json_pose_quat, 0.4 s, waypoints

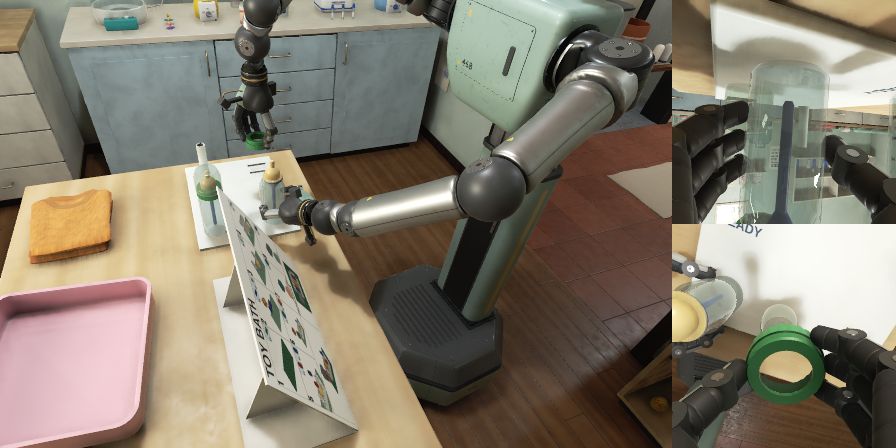R 594 -239 1004, 1 -1 -100, 33 -95 1, 53, tips 0 -35 144, 23 28 146, 0 36 146, -23 28 146. L 591 -132 869, 20 -88 -44, 97 22 0, 53, tips 0 36 144, 23 -32 147, 0 -34 147, -23 -33 147. Base. Camera 867 671 1569, -37 -64 -67, -89 45 6
{"right": {"position": [0.594, -0.239, 1.004], "rotation": [0.004, 0.986, 0.165, 0.004], "gripper": 0.053, "thumb": [0.000, -0.035, 0.144], "index": [0.023, 0.028, 0.146], "middle": [0.000, 0.036, 0.146], "ring": [-0.023, 0.028, 0.146]}, "left": {"position": [0.591, -0.132, 0.869], "rotation": [0.413, 0.528, 0.664, -0.331], "gripper": 0.053, "thumb": [0.000, 0.036, 0.144], "index": [0.023, -0.032, 0.147], "middle": [0.000, -0.034, 0.147], "ring": [-0.023, -0.033, 0.147]}, "base": [0.000, 0.000, 0.000]}

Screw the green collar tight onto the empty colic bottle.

{"right": {"position": [0.582, -0.162, 1.033], "rotation": [0.002, 0.951, 0.309, 0.002], "gripper": 0.038, "thumb": [0.000, -0.012, 0.138], "index": [0.023, 0.018, 0.144], "middle": [0.000, 0.018, 0.143], "ring": [-0.023, 0.017, 0.144]}, "left": {"position": [0.590, -0.132, 0.869], "gripper": 0.038, "thumb": [0.000, 0.001, 0.132], "index": [0.023, -0.012, 0.142], "middle": [0.000, -0.013, 0.142], "ring": [-0.023, -0.012, 0.142]}}
